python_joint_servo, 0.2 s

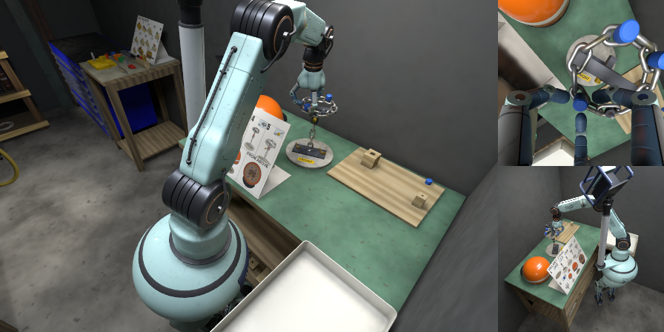R joints -61 28 80 -4 64 80, 279 504 262, 2 8 -100, 95 -31 -1, 37, tips 0 -27 132, 23 13 132, -23 13 132. Torso joints 310. Base. Camera 144 -386 738, -7 75 -66, 100 9 -1
arm.servo_j([-1.068, 0.495, 1.395, -0.064, 1.124, 1.400])
arm.gripper.move(0.037)
arm.move_thumb(0.000, -0.027, 0.132)
arm.move_index(0.023, 0.013, 0.132)
arm.move_middle(-0.023, 0.013, 0.132)
torso.move(0.310)
base.move(0.000, 0.000, 0.000)

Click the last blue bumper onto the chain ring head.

arm.servo_j([-1.058, 0.494, 1.367, -0.059, 1.140, 1.396])
arm.move_thumb(0.000, -0.027, 0.133)
